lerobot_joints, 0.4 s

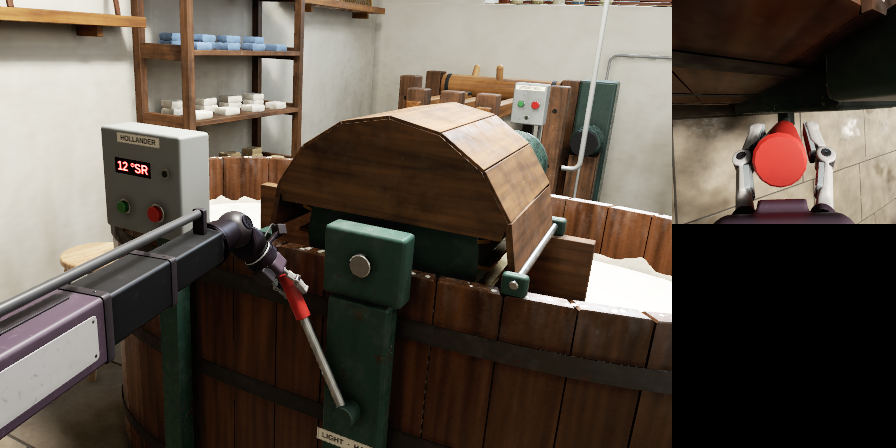R joints -56 142 147 -34 -65 11, 611 650 800, 66 7 -75, 62 -62 49, 35. Torso joints 446. Camera 340 -489 1310, 28 91 -29, 96 -28 5
{"j1.pos": -55.9, "j2.pos": 142.4, "j3.pos": 147.1, "j4.pos": -34.2, "j5.pos": -64.8, "j6.pos": 10.6, "grip.pos": 50, "t1.pos": 446.2}

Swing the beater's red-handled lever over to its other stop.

{"j1.pos": -55.9, "j2.pos": 141.8, "j3.pos": 146.5, "j4.pos": -34.5, "j5.pos": -64.6, "j6.pos": 10.7, "grip.pos": 0, "t1.pos": 446.2}
